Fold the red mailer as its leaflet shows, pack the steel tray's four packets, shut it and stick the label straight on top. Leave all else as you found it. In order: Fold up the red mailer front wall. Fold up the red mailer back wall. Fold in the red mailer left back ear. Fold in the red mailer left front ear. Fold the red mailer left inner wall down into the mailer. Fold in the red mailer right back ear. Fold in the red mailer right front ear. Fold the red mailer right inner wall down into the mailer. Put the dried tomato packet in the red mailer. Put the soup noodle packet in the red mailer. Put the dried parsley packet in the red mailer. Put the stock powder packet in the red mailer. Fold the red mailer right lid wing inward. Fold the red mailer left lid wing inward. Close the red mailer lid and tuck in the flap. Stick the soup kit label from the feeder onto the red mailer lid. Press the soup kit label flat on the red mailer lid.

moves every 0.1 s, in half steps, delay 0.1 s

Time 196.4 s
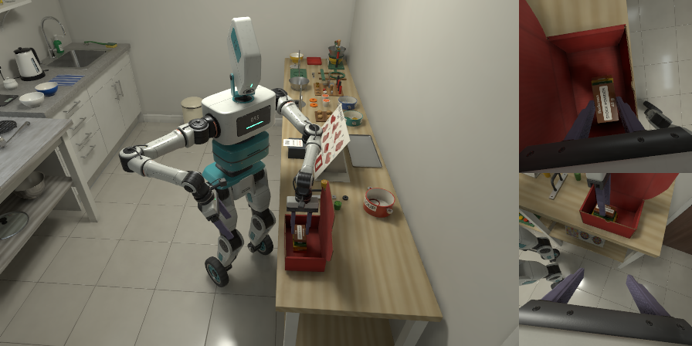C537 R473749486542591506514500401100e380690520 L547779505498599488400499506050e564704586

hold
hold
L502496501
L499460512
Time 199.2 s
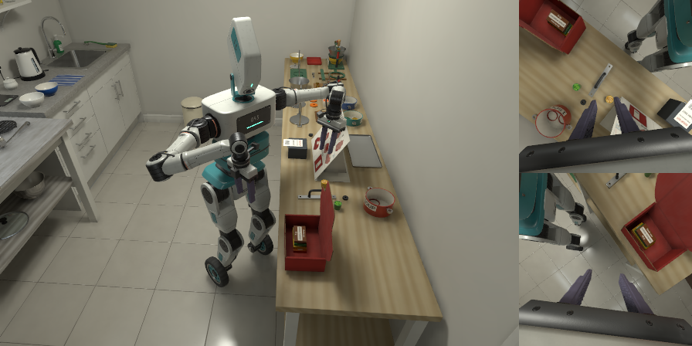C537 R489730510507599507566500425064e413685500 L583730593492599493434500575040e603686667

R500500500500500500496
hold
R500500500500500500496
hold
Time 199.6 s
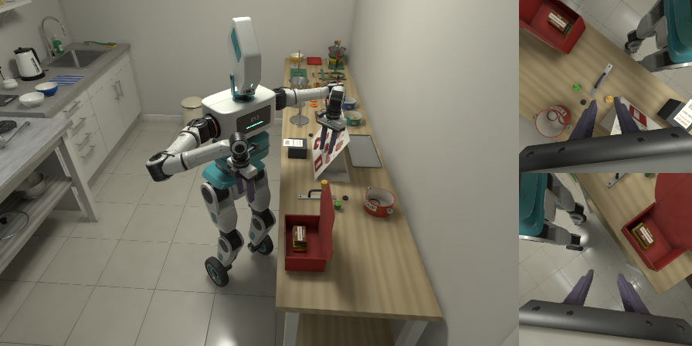C537 R489730510507599507566500425052e413685500 L583730593492599493434500575040e603686667

R500500500500500500496
hold
R500500500500500500496
hold
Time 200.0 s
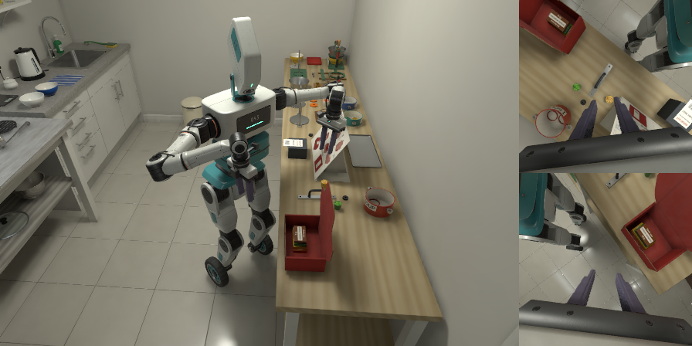C537 R489730510507599507566500425044e413685500 L583730593492599493434500575040e603686667

R500500500500500500496
B499500497
B496500490
R500500500 B492500480
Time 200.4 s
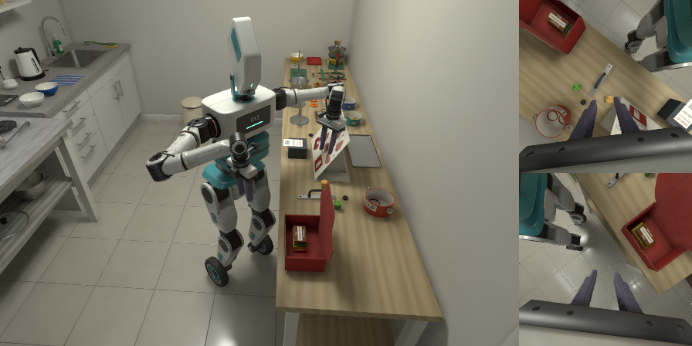C537 R489730510507599507566500425040e412685500 L583730592492599493434500575040e604686667

B488500470
R497500500 B485501460
L498500499 B481501451
B478501443
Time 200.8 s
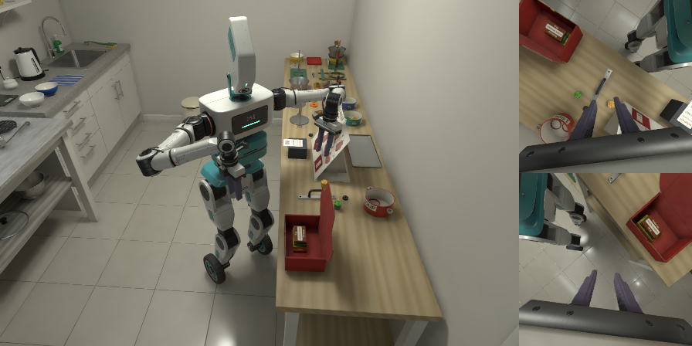C537 R473730514508599506557501418040e393685514 L576730585491599494442500582040e604686656

B476501437
R497500500 B474502432
L500500500 B472502427
B470502423
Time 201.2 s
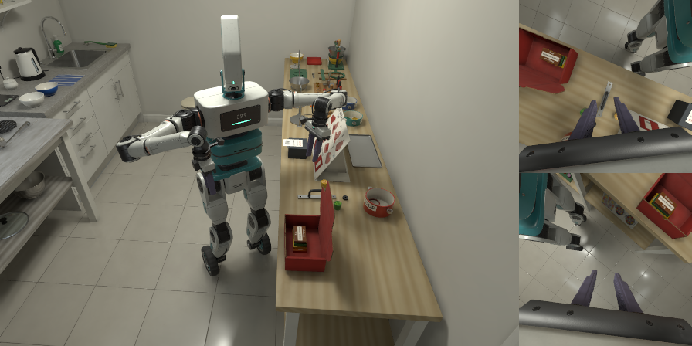C537 R449730523509599505543500410040e373685534 L562730576490599496457500590040e602686642

B470502421
L500500500500502500500 B470502421
B470502422
L500500500500500500500 B471502424
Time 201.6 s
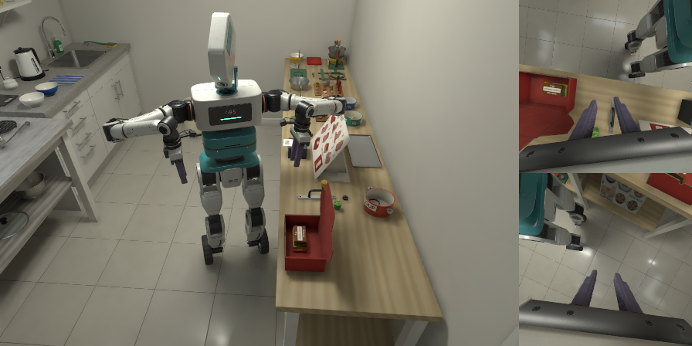C537 R415730546510599502517500401040e342685582 L538730566489599499484500599040e593686617

B472502428
B474502432
B476502438
B479501445
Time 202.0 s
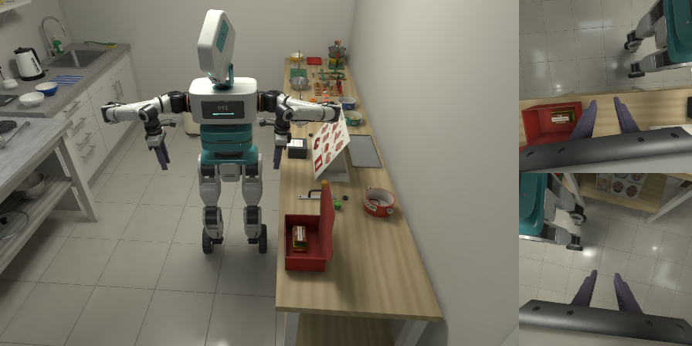C537 R395730567510599500497500400040e332685612 L520730564490599501503500600040e585686605

L503500500 B482501453
R501500498 B485501462
B489500471
B493500481
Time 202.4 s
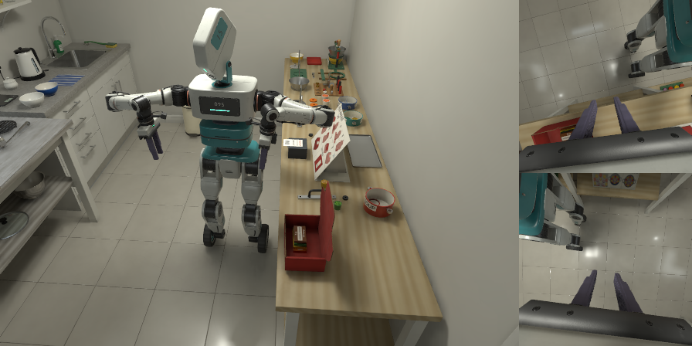C537 R382730588510599498482500402040e326685643 L505730565490599502519500598040e575686594

R500500497500500500500 L500500500 B497500491
R502500497 B501500498
L503502500 B507500500
B514500500
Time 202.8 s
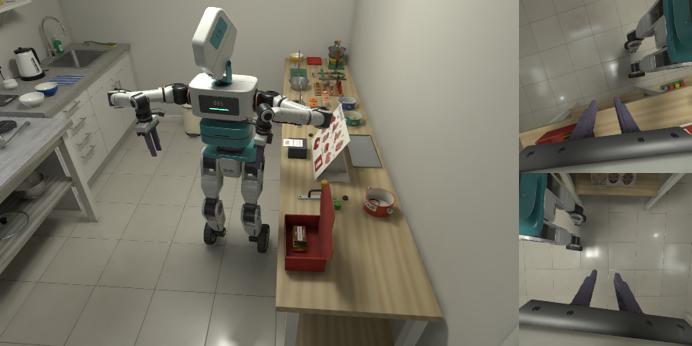C537 R380730590510599498479500402040e326685645 L502730564490599502521500598040e574686592

B521500500
B528500500
B534500500
B539500500
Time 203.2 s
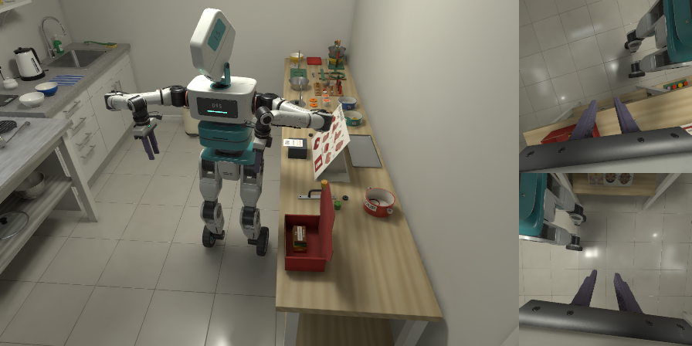C537 R378730580510599498479500402040e324685633 L500730554490599502521500598040e572686581

B544500500
B549500500
B554500500
B558500501
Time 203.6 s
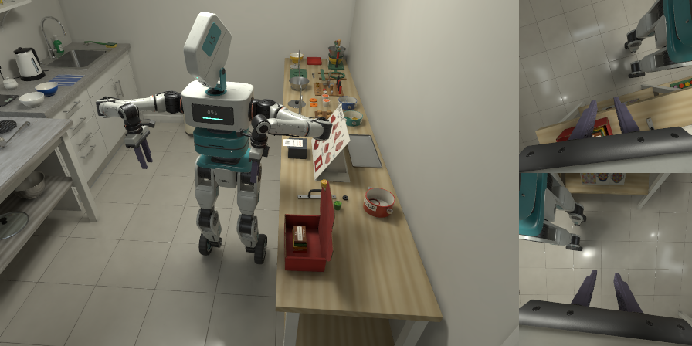C537 R374730560510599498479500402040e319685613 L496730535490599502521500598040e567686560

B562500501
B565500500
B568500500
B570500500
